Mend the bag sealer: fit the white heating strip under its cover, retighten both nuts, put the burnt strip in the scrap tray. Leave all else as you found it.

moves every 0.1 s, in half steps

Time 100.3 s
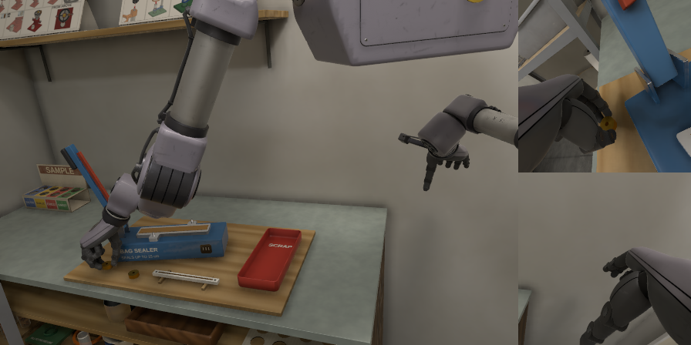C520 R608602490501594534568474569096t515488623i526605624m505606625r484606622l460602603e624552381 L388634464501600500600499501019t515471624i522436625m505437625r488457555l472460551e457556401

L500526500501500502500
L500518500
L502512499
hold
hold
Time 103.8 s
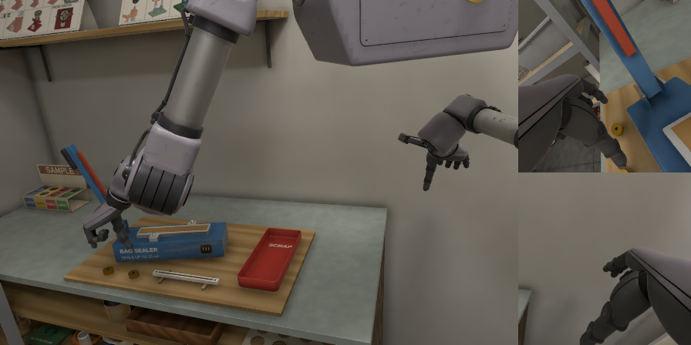C520 R608602491501594534568474569096t515488623i526605624m505606625r484606622l460602603e624552381 L393620467498600502600502490054t515501626i525407626m505456574r489460566l473463560e455554391

L567442521512580516500i499510491
L581456523512594523500t500498496i500508489
L586468527513600528500t500494492i500504493
L586482527509602530500t500491488i500503495
L583490526506598533500t500496493i500502497
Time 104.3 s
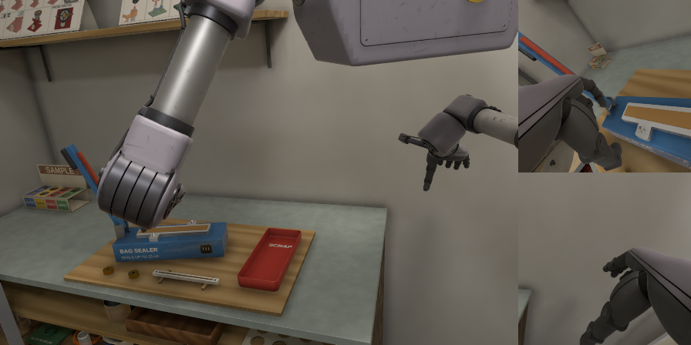C520 R608602490501594534568474569096t515488623i526605624m505606625r484606622l460602603e624552381 L411609473485597517561523425037t516490618i524420614m505456574r489460566l473463560e455548370

L574500523503586532500t500497493
L561508520503570528500t500499500i500502499
L539512514501546519500t500494500i500506498m500500498r500500498l500500498
L523514508501526512500t500499500i500501500m500501500r500500501l500499500
L508508504501512504500t499500497i500497501m500500501r500500501l500500501
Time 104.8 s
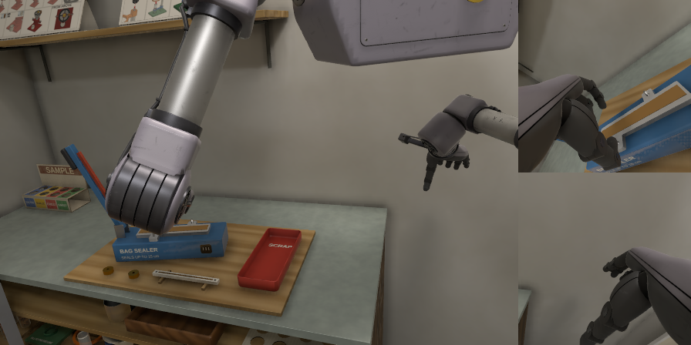C520 R608602490502594534568474569096t515488623i526605624m505606625r484606622l460602603e623552381 L425611478476593529509532406029t516485614i523425611m505457573r489460565l473462558e459549367

Lm500500501l500500501
L500500500t500501498i500498500
hold
L500502500
L500508503496498498500
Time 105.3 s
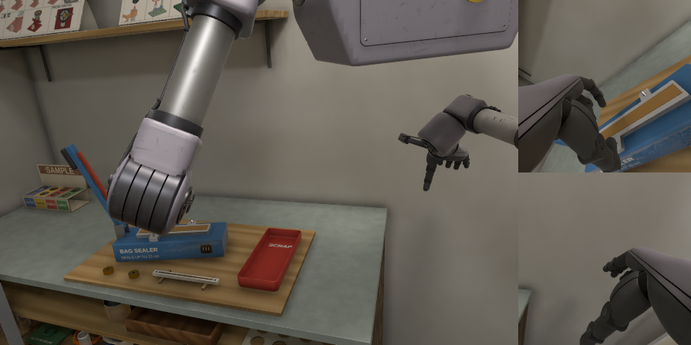C520 R608602490501594534568474569096t515488623i526605624m505606625r484606622l460602603e623552381 L425611478477593529507532405033t516486611i524421612m505457574r489460566l473462560e460549368

L499514508494498495500
L501522522482500486500
L505528534471500477500
L511532539465500471500
L514536537463500470500
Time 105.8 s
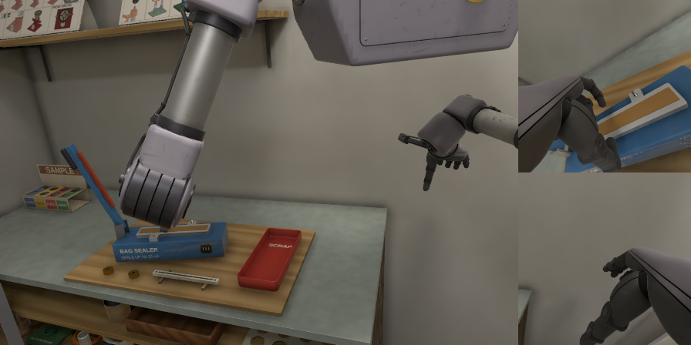C520 R608602491502594534568474569096t515488623i526605624m505606625r484606622l460602603e623552381 L427619484493599509511510401033t516486610i524421612m505457574r489460566l473462560e458553379

L512536523473502480500
L505532511486500491500
L502530499
L500524500
L498512501
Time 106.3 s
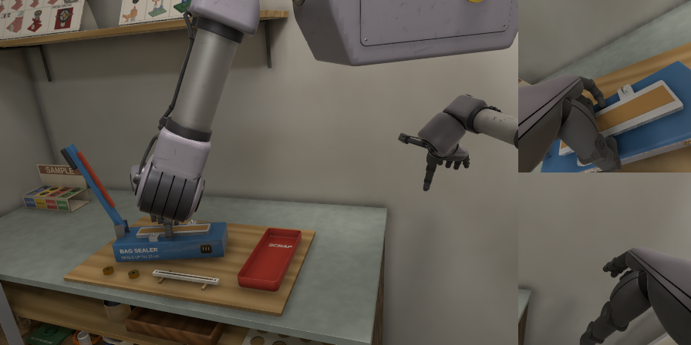C520 R608602490502594534568474569096t515488623i526605624m505606625r484606622l460602603e623552381 L428626486500600499512499401033t516486610i524421612m505457574r489460566l473462560e460556390

L500504500
hold
hold
L498502501t500498498i500502498
L498502501502502499500t500495498i500505498
L498502501
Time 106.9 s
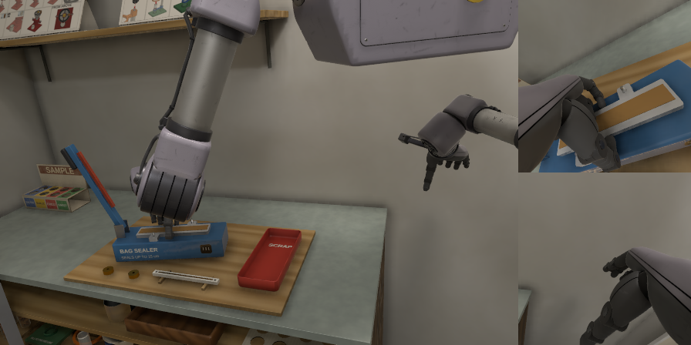C520 R608602491501594534568474569096t515488623i526605624m505606625r484606622l460602603e623552381 L428627486500600500511500401028t516483609i524424610m505457574r489460566l473462560e460556390

L498502501t500496500i500504500
Lt500495500i500505500
Lt500497499i500502499
Lt500494498i499505498m500500497r500500498l500500498
Lt501490498i500508497r500500497
L500498500m500500497r500500497l500500497
L500494500t501490498i499509497m500500497r500500497
